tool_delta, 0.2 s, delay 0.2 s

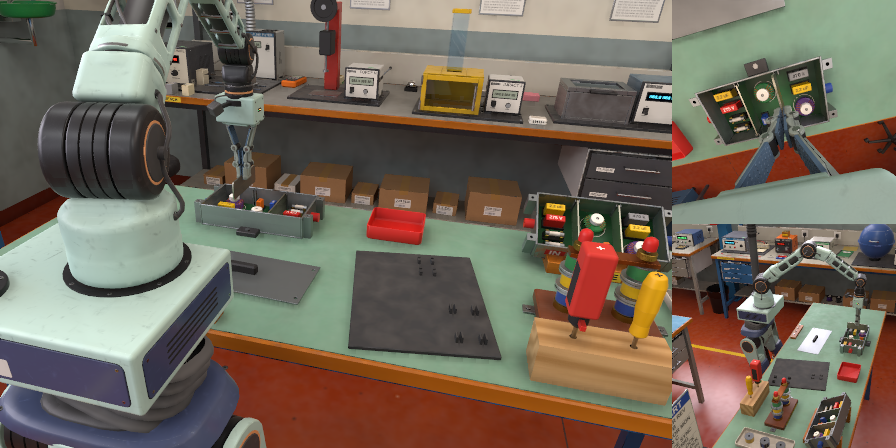R -210 430 1127, 0 100 0, -97 0 25, 2. Base. Camera 555, 1 45 89, 100 -3 0

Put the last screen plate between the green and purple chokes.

R500500512500500500498 B500500500
